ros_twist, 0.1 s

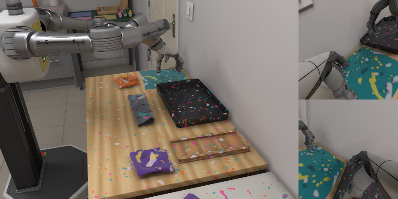R 719 -132 914, -1 13 -99, 100 1 0, 81, tips 11 2 134, 25 99 136, 6 100 136, -12 100 131. L 716 80 889, -9 -10 -99, -94 33 5, 83, tips 11 -2 134, 25 -100 136, 7 -101 135, -12 -101 132. Base. Camera 384 -1298 1427, 17 85 -49, 98 -22 -4

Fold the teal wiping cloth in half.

right_twist: {linear: {x: 0.007, y: 0.100, z: -0.027}, angular: {x: 0.09, y: 0.05, z: 0.01}}
right_gripper: {position: 0.083}
right_thumb: {thumb_x: 0.000, thumb_y: 0.000, thumb_z: 0.000}
right_index: {index_x: 0.000, index_y: 0.000, index_z: 0.000}
right_middle: {middle_x: 0.000, middle_y: 0.000, middle_z: 0.000}
right_ring: {ring_x: 0.000, ring_y: 0.000, ring_z: 0.000}
left_twist: {linear: {x: 0.030, y: 0.022, z: -0.017}, angular: {x: -0.09, y: -0.10, z: 0.52}}
left_gripper: {position: 0.084}
left_thumb: {thumb_x: 0.000, thumb_y: 0.000, thumb_z: 0.000}
left_index: {index_x: 0.000, index_y: 0.000, index_z: 0.000}
left_middle: {middle_x: 0.000, middle_y: 0.000, middle_z: 0.000}
left_ring: {ring_x: 0.000, ring_y: 0.000, ring_z: 0.000}
cmd_vel: {linear: {x: 0.000, y: 0.000}, angular: {z: 0.00}}
